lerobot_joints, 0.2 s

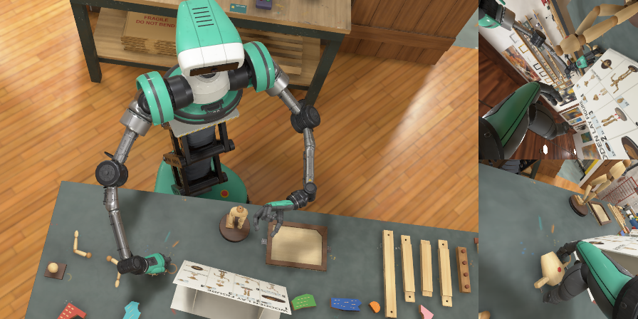R joints 49 50 -55 51 102 -80 -108, 479 -399 911, 7 -9 -99, -8 99 -9, 86, tips 15 -4 124, 24 97 126, 6 97 125, -10 40 66, -22 39 59. L joints 46 32 -45 80 -49 53 21, 570 5 1163, 70 -70 -14, 69 72 -10, 44, tips 15 -17 124, 24 -76 125, 7 -76 125, -10 -41 66, -22 -39 60. Torso joints 408. Base. Camera 980 -490 2926, -36 27 -90, 41 91 11
{"right_j1.pos": 49.0, "right_j2.pos": 50.0, "right_j3.pos": -54.6, "right_j4.pos": 50.5, "right_j5.pos": 101.5, "right_j6.pos": -79.7, "right_j7.pos": -108.0, "right_grip.pos": 90, "right_thumb_x.pos": 14.6, "right_thumb_y.pos": -4.1, "right_thumb_z.pos": 124.3, "right_index_x.pos": 23.5, "right_index_y.pos": 96.9, "right_index_z.pos": 125.8, "right_middle_x.pos": 5.9, "right_middle_y.pos": 96.9, "right_middle_z.pos": 125.4, "right_ring_x.pos": -9.6, "right_ring_y.pos": 40.5, "right_ring_z.pos": 66.1, "right_little_x.pos": -21.5, "right_little_y.pos": 39.1, "right_little_z.pos": 59.2, "left_j1.pos": 46.2, "left_j2.pos": 32.1, "left_j3.pos": -44.9, "left_j4.pos": 79.6, "left_j5.pos": -48.6, "left_j6.pos": 52.7, "left_j7.pos": 21.3, "left_grip.pos": 46, "left_thumb_x.pos": 14.7, "left_thumb_y.pos": -17.3, "left_thumb_z.pos": 124.4, "left_index_x.pos": 24.0, "left_index_y.pos": -76.1, "left_index_z.pos": 125.1, "left_middle_x.pos": 6.5, "left_middle_y.pos": -76.1, "left_middle_z.pos": 125.0, "left_ring_x.pos": -9.9, "left_ring_y.pos": -40.5, "left_ring_z.pos": 65.7, "left_little_x.pos": -21.6, "left_little_y.pos": -38.8, "left_little_z.pos": 59.9, "t1.pos": 408.2, "forward.pos": 0.0, "left.pos": 0.0, "turn_left.pos": 0.0}

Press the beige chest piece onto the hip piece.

{"right_j1.pos": 48.8, "right_j2.pos": 49.4, "right_j3.pos": -54.6, "right_j4.pos": 49.5, "right_j5.pos": 101.3, "right_j6.pos": -79.3, "right_j7.pos": -108.7, "right_grip.pos": 89, "right_thumb_x.pos": 14.7, "right_thumb_y.pos": -4.1, "right_thumb_z.pos": 124.3, "right_index_x.pos": 23.5, "right_index_y.pos": 96.5, "right_index_z.pos": 125.7, "right_middle_x.pos": 5.9, "right_middle_y.pos": 96.4, "right_middle_z.pos": 125.4, "right_ring_x.pos": -9.7, "right_ring_y.pos": 40.5, "right_ring_z.pos": 65.6, "right_little_x.pos": -21.4, "right_little_y.pos": 39.1, "right_little_z.pos": 59.3, "left_j1.pos": 46.2, "left_j2.pos": 32.1, "left_j3.pos": -44.9, "left_j4.pos": 79.7, "left_j5.pos": -48.6, "left_j6.pos": 52.7, "left_j7.pos": 21.3, "left_grip.pos": 46, "left_thumb_x.pos": 14.8, "left_thumb_y.pos": -17.3, "left_thumb_z.pos": 124.4, "left_index_x.pos": 24.0, "left_index_y.pos": -76.4, "left_index_z.pos": 125.1, "left_middle_x.pos": 6.5, "left_middle_y.pos": -76.6, "left_middle_z.pos": 124.9, "left_ring_x.pos": -9.9, "left_ring_y.pos": -40.5, "left_ring_z.pos": 64.9, "left_little_x.pos": -20.8, "left_little_y.pos": -38.6, "left_little_z.pos": 59.5, "t1.pos": 408.2, "forward.pos": 0.0, "left.pos": -0.1, "turn_left.pos": 0.0}
